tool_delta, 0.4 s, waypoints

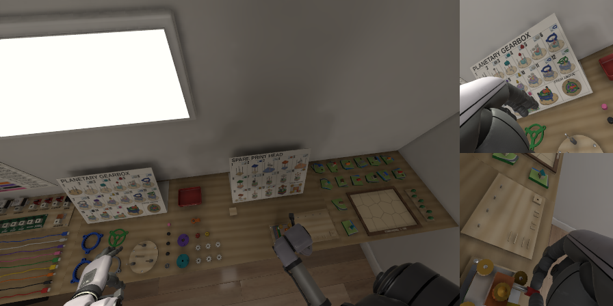R 286 859 60, -28 96 2, 95 28 -13, 0, tips 16 36 108, 21 54 109, 5 45 64, -12 42 57, -28 39 52. L -380 691 -34, 0 100 0, 47 0 -88, 96, tips 15 12 123, 26 -105 124, 5 -106 125, -16 -106 122, -40 -102 103. Base. Head -28 58. Camera 961, 0 85 53, 100 0 0

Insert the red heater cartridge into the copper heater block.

R503499499500500500501t501503499i500495497m500500500r500499501l500499501 L500500500
